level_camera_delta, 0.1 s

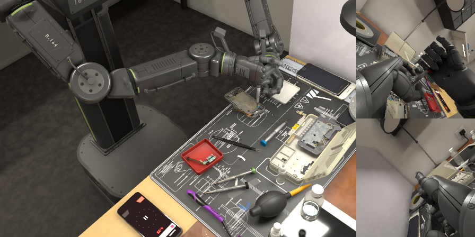R 193 604 698, 94 5 34, 34 0 -94, 0, tips 46 84 65, 19 39 47, 4 38 45, -11 35 39, -24 37 53. L 134 679 671, -72 0 -69, -69 0 72, 13, tips 14 -22 91, 14 -57 91, 5 -37 60, -8 -34 54, -18 -34 48. Base. Camera 763, -8 75 66, 99 11 0

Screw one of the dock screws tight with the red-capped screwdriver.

R500500500500500500500t500500500i501502500m500502500r500501499l500501500 L500499500500499500499t500500500i500499500m500501501r500500502l501501502 B500500500
